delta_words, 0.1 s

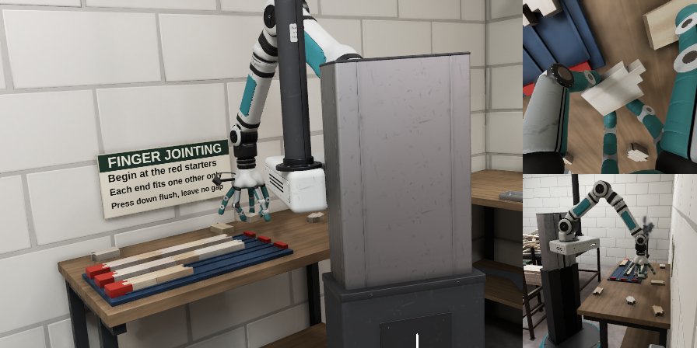R -62 369 1550, 0 100 0, 66 0 75, 46, tips 0 -32 147, 100 -32 139, 17 25 147, -18 25 147, -100 -33 139. Base. Camera 439, -1 15 99, 100 7 0

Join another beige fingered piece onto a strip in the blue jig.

R left 6 near 15 ccw 19 close 15t500506498i500499501m498496498r500496498l500500500 B500500500
